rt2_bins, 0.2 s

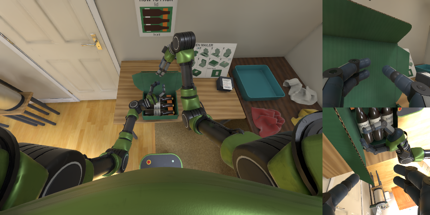R 612 4 385, -7 47 -88, -98 14 15, 60, tips 0 -39 146, 12 38 146, -12 37 147. L 613 -1 237, 85 -49 18, -50 -86 0, 20, tips 0 19 146, 12 -18 147, -12 -18 146. Base. Camera 96 26 912, 45 -3 -89, -4 -100 2

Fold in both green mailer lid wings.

0 127 127 128 134 133 122 126 128 124 128 128 131 128 128 131 128 128 130 127 129 129 127 206 128 131 128 128 125 128 128 125 128 128 128 128
